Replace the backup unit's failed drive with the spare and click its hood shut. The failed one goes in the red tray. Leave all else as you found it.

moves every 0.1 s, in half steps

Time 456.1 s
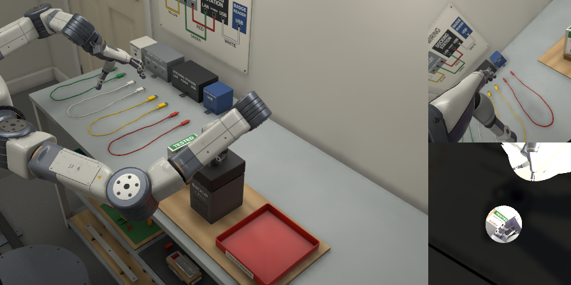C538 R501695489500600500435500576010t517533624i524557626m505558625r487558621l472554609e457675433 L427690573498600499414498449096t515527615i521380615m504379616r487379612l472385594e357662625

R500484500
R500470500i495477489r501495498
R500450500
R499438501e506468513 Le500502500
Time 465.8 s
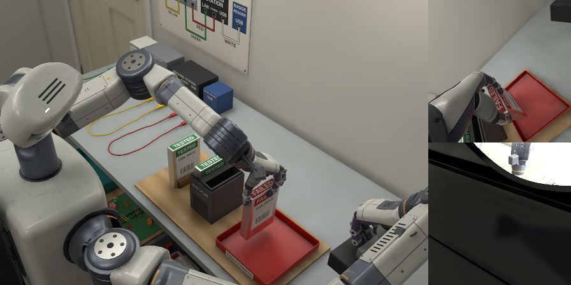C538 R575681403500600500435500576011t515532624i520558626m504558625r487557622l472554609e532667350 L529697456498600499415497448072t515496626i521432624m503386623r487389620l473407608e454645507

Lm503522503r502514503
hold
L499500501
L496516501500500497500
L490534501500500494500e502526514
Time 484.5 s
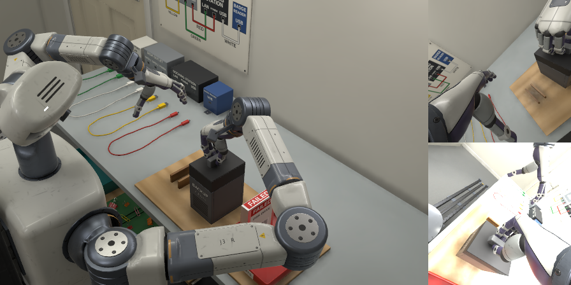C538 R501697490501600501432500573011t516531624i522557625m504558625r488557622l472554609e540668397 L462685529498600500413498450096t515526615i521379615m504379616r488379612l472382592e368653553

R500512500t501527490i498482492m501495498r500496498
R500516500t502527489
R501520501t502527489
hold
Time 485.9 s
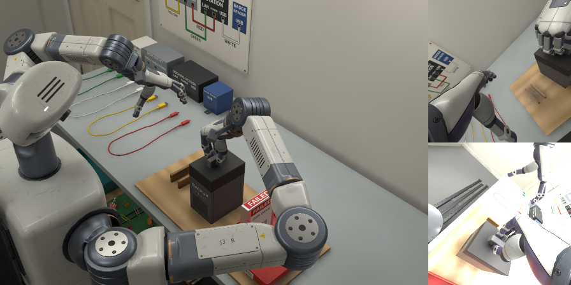C538 R501697490501600501432500573013t516530624i520558626m505558626r487557622l472554609e540669398 L462684529498600500413498450096t515526615i521379615m504379616r488379612l472382592e368653553

Rt500496500i500504500m500504500r500504500l500505500
Rt500494499i500509499m500510499r500513500l500510500
Rt500495500m500508500r500509500l500513500
Rt500499500i501505500r500506499
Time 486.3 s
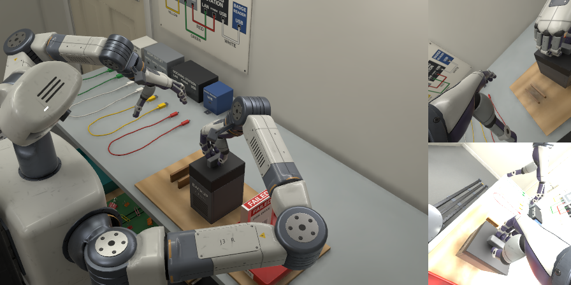C538 R501697490501600501432500573027t515525624i520567625m505567625r487567622l472567610e540669398 L462685529498600500413498450096t515526615i521379615m504379616r488379612l472382592e368653553

hold
R500490500t500489500i501512500m499512500r500511500l501513500
R499474499t500477500i500524500m499521500r500518501l499523499
R502450493t500470500i500529500m500527500r500528501l500527495
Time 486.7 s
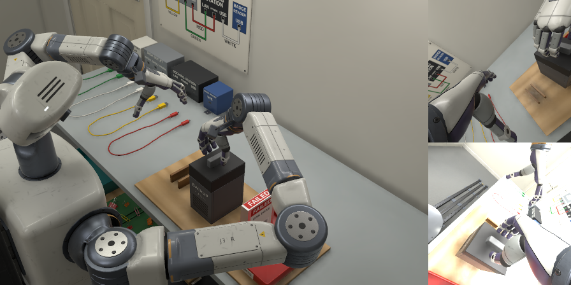C538 R501694490501600501432500573049t515515624i521579626m504579626r487578622l472582610e539668398 L462685529498600500413498450096t515526615i521379615m504379616r488379612l472382592e368653553

R506428486t500478500m500522500r500521499l500518494e497462494
R514422468i500510500r500515499l501509496
R524434443i500504500m500506499
R532450422
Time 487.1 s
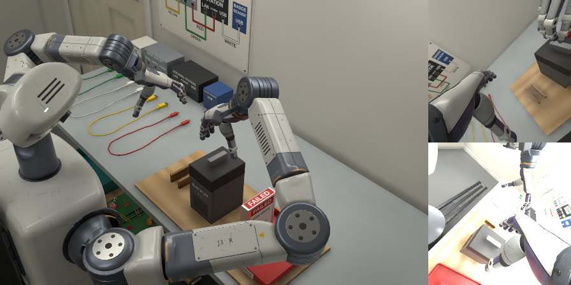C538 R504679481501600501432500573093t515493624i521601626m504601625r487601622l472600604e539661394 L462685529498600500414499450096t515526615i521379615m504379616r488379612l472382592e368653553

R535464414
R532474425
R524480446e498494450
R514488468t500495499i500505499m500505501r500505500l500503498
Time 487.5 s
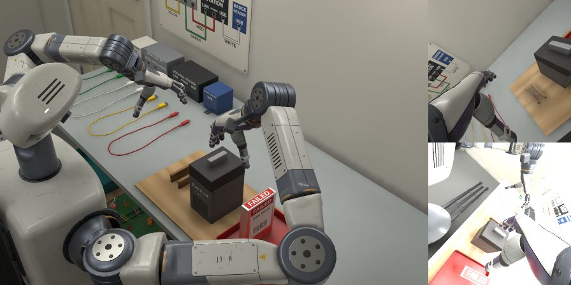C538 R510674467501600501432500573094t515493624i521601626m504602625r487602622l472601604e539661380 L462684529498600500413498450096t515526615i521379615m504379616r488379612l472382592e368653553

R505494487499500499500
R500500497m500504500
Rl499503498
hold
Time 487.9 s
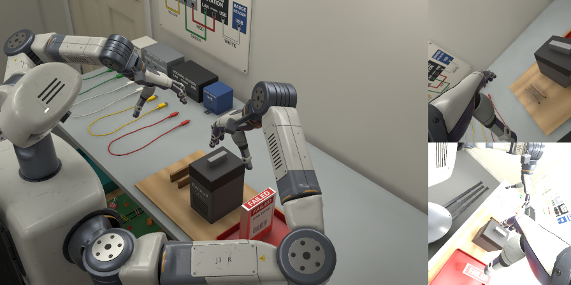C538 R510673466502600501432501573096t515488623i521604625m504607625r487607622l473601604e539660379 L462685529498600500414498450096t515526615i521379615m504379616r488379612l472382592e368653553

hold
hold
hold
hold
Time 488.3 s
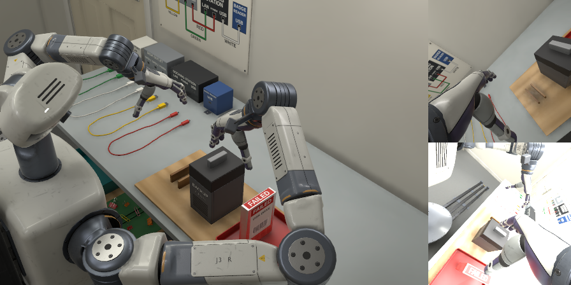C538 R510673466502600501432501573096t515488623i521604625m504607625r487607622l473601604e539660379 L462685529498600500413498450096t515526615i521379615m504379616r488379612l472382592e368653553

hold
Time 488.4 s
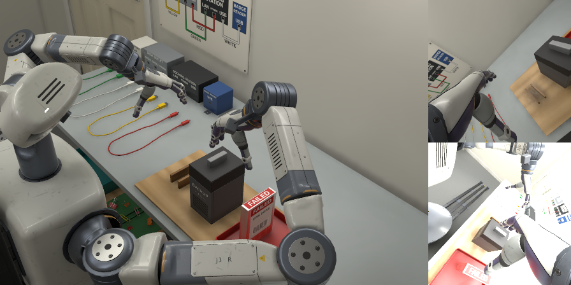C538 R510673466502600501432501573096t515488623i521604625m504607625r487607622l473601604e539660379 L462685529498600500413498450096t515526615i521379615m504379616r488379612l472382592e368653553

hold
hold
hold
hold
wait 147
done
